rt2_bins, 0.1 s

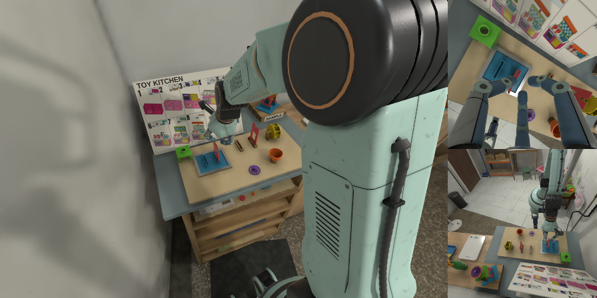R 494 -104 141, 39 -6 -92, -19 -98 -1, 22, tips 0 -19 147, 17 10 146, -16 10 146. Camera 42 167 634, 58 -38 -72, -55 -84 0

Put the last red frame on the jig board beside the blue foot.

0 128 111 132 129 128 127 215 128 128 128 128 128 128 128 128 128
